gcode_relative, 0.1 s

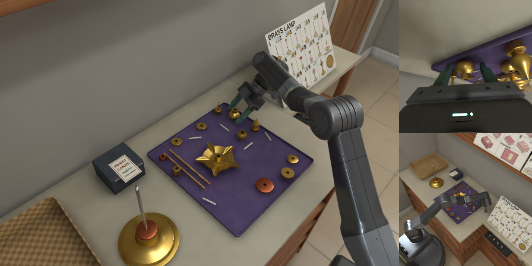R 707 -289 23, 33 52 -79, -85 53 0, 68. Base. Camera 265 489 835, 43 -54 -72, -78 -63 1

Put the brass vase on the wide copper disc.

G91 G1 X-0.3 Y-0.4 Z-0.5 A0.0 B0.0 C0.0 S28.0
